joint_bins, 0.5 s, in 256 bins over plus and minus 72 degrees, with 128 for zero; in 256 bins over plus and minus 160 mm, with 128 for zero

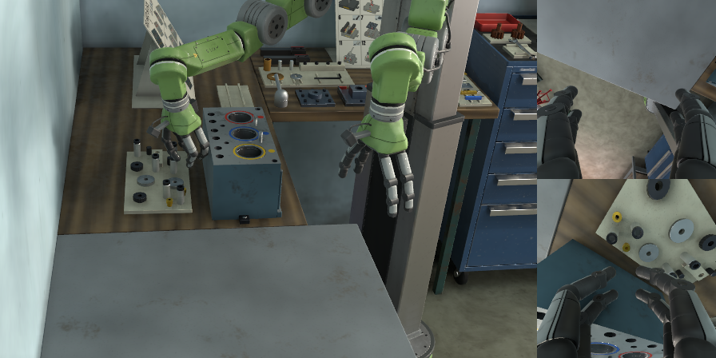R joints -17 20 46 24 132 132 -137, 531 -58 116, -24 -7 -97, 28 -96 0, 26, tips 18 -21 147, 18 21 147, -18 21 147, -18 -21 147. L joints 40 -8 93 31 67 -156 117, 417 480 291, 0 0 -100, 0 -100 0, 126, tips 18 74 147, 18 -74 147, -18 -74 147, -18 74 147. Torso joints 842. Base. Camera 1255 1391 1017, -47 -72 -51, -85 52 6

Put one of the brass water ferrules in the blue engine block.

128 133 113 130 136 116 136 53 128 128 128 128 128 128 128 128 128 128 128 128 128 128 128 128 128 128 128 255 128 128 128 128 128 128 128 128 128 128 128 128 128 128 128 128
